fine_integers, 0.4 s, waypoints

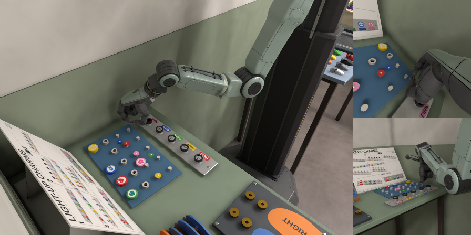R 563 -326 857, 12 3 -99, 29 -96 1, 4, tips 22 39 128, 24 72 130, 8 52 82, -13 50 72. Camera 1038 282 1535, -58 -48 -65, -65 76 1
56349,-32601,85710,-30885,-4636,-1899,368,2209,3922,12820,2404,7168,13034,820,5232,8185,-1340,4989,7246

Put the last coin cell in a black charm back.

50974,-30182,85920,-30857,-4632,-1830,129,2226,4102,12798,2404,6967,12935,815,5232,8174,-1336,4967,7247
